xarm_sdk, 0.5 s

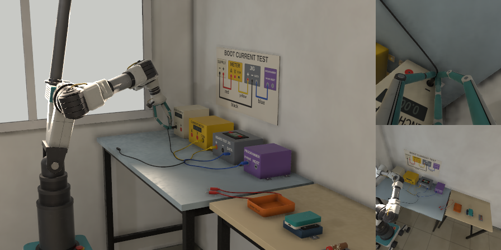R 660 287 49, 37 2 -93, -5 100 0, 1, tips 0 -14 199, 5 -1 200, -2 0 200. Base. Camera -313 -2323 695, 37 90 -22, 92 -38 0
arm.set_servo_cartesian([660.2, 287.2, 49.1, -180.0, 21.7, -177.2])
arm.set_gripper_position(4)
arm.move_thumb(0.0, -13.6, 198.7)
arm.move_index(5.0, -1.1, 200.4)
arm.move_middle(-1.6, 0.1, 199.7)
base.move(0.0, 0.0, 0.0)

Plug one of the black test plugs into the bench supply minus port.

arm.set_servo_cartesian([656.4, 287.2, 48.9, -180.0, 22.1, -177.1])
arm.set_gripper_position(73)
arm.move_thumb(0.0, -4.7, 194.6)
arm.move_index(-15.5, -8.7, 190.5)
arm.move_middle(16.0, -9.0, 190.9)
base.move(0.2, -0.1, 0.0)
